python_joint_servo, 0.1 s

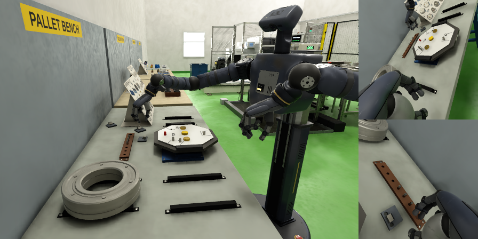R joints 65 39 -56 77 53 -68 24, 690 -258 100, -2 1 -100, 99 12 -1, 25, tips 15 27 124, 24 67 125, 6 67 125, -10 40 66, -21 39 60. L joints 74 84 -64 116 108 -65 -25, 442 310 193, 0 0 -100, -57 82 0, 23, tips 15 -28 124, 24 -66 125, 7 -66 125, -10 -40 66, -21 -39 60. Torso joints 691. Base. Camera 910 803 463, -36 -88 -32, -93 38 0
right.servo_j([1.141, 0.686, -0.982, 1.344, 0.931, -1.193, 0.425])
right.gripper.move(0.025)
right.move_thumb(0.015, 0.027, 0.124)
right.move_index(0.024, 0.067, 0.125)
right.move_middle(0.006, 0.067, 0.125)
right.move_ring(-0.010, 0.040, 0.066)
right.move_little(-0.021, 0.039, 0.060)
left.servo_j([1.285, 1.459, -1.114, 2.024, 1.877, -1.143, -0.433])
left.gripper.move(0.023)
left.move_thumb(0.015, -0.028, 0.124)
left.move_index(0.024, -0.066, 0.125)
left.move_middle(0.007, -0.066, 0.125)
left.move_ring(-0.010, -0.040, 0.066)
left.move_little(-0.021, -0.039, 0.060)
torso.move(0.691)
base.move(0.000, 0.000, 0.000)

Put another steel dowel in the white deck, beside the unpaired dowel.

right.servo_j([1.195, 0.529, -1.002, 1.105, 0.808, -1.159, 0.508])
right.move_middle(0.006, 0.066, 0.125)
left.servo_j([1.284, 1.459, -1.114, 2.025, 1.878, -1.142, -0.433])
left.move_ring(-0.010, -0.040, 0.065)
left.move_little(-0.021, -0.040, 0.060)
